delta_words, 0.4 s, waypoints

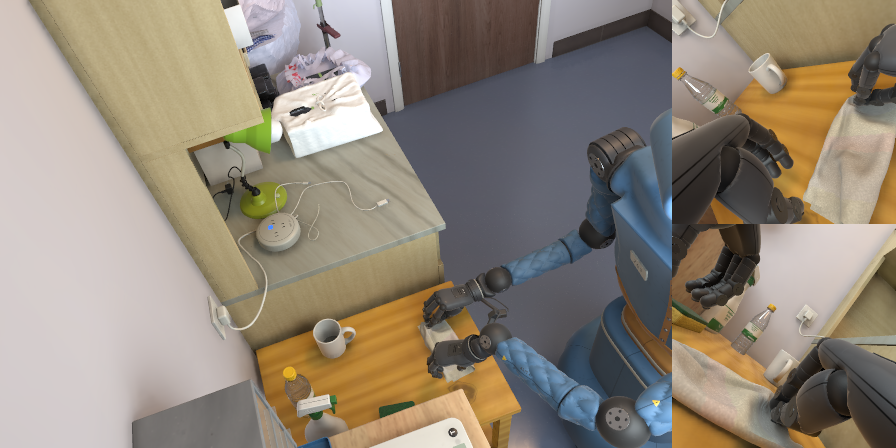R 13 1385 818, -68 71 -19, -68 -71 -20, 0, tips 16 40 124, 24 48 124, 6 50 126, -13 48 121. L 45 1340 658, -2 100 0, 97 2 -22, 32, tips 17 -22 123, 26 -71 125, 6 -71 125, -15 -71 121. Camera 1914, -14 74 66, 98 19 0

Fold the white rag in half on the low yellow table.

R right 0t503524490i499488494m500491495r500500500 L right 1 down 7 away 14 cw 6 tipright 1 close 1t500500500i500500500m500500500r500500500
